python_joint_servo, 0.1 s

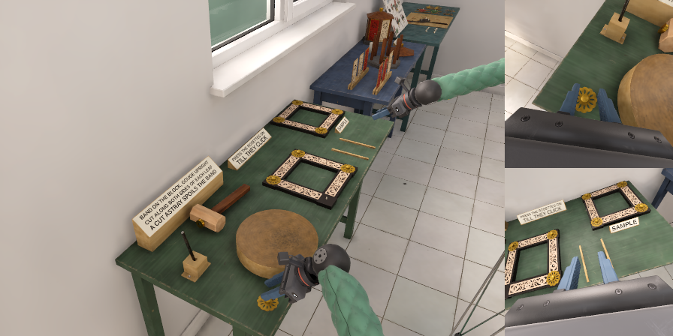R joints 75 87 -85 136 -144 59 70, 654 -442 971, 76 -7 -64, -9 -100 0, 34. L joints 27 69 -44 129 -158 73 73, 681 410 831, 69 19 -70, 26 -96 0, 34. Torso joints 628. Base. Camera 376 1005 1688, 42 -71 -57, -86 -50 -1
right.servo_j([1.315, 1.513, -1.478, 2.367, -2.514, 1.030, 1.226])
right.gripper.move(0.034)
left.servo_j([0.468, 1.205, -0.771, 2.246, -2.752, 1.277, 1.276])
left.gripper.move(0.034)
torso.move(0.628)
base.move(0.000, 0.000, 0.000)

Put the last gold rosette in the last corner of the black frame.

left.servo_j([0.455, 1.203, -0.775, 2.239, -2.767, 1.266, 1.282])
base.move(0.000, 0.000, -0.001)
